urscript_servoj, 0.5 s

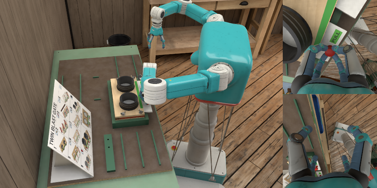R joints 67 66 -52 118 -88 99 95, 401 -264 197, 0 0 -100, -87 50 0, 111, tips 0 -62 123, 62 0 123, 0 62 123, -62 0 123. L joints 85 57 -90 122 -95 73 -8, 371 191 99, 1 2 -100, 0 -100 -2, 19, tips 0 16 122, 16 0 122, 0 -17 122, -17 0 122. Torso joints 483. Base. Camera 207 1291 1135, 13 -73 -67, -98 -20 2
servoj([1.1713, 1.1467, -0.9110, 2.0516, -1.5298, 1.7272, 1.6568]) # right
rq_move(30) # right
set_thumb([0.000, -0.062, 0.123]) # right
set_index([0.062, 0.000, 0.123]) # right
set_middle([0.000, 0.062, 0.123]) # right
set_ring([-0.062, 0.000, 0.123]) # right
servoj([1.4785, 0.9935, -1.5740, 2.1281, -1.6552, 1.2754, -0.1330]) # left
rq_move(216) # left
set_thumb([0.000, 0.016, 0.122]) # left
set_index([0.016, 0.000, 0.122]) # left
set_middle([0.000, -0.017, 0.122]) # left
set_ring([-0.017, 0.000, 0.122]) # left
set_torso([0.483])
set_base([0.000, 0.000, 0.0000])

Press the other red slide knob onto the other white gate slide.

servoj([1.1728, 1.1435, -0.9123, 2.0460, -1.5304, 1.7285, 1.6546]) # right
rq_move(29) # right
set_thumb([0.000, -0.063, 0.123]) # right
set_index([0.063, 0.000, 0.123]) # right
set_ring([-0.062, 0.000, 0.124]) # right
servoj([1.4650, 0.9856, -1.5800, 2.1172, -1.6699, 1.2683, -0.1353]) # left
rq_move(247) # left
set_thumb([0.000, -0.009, 0.106]) # left
set_index([-0.018, 0.000, 0.095]) # left
set_middle([0.001, 0.016, 0.097]) # left
set_ring([0.017, 0.000, 0.097]) # left
set_base([0.000, 0.000, 0.0005])
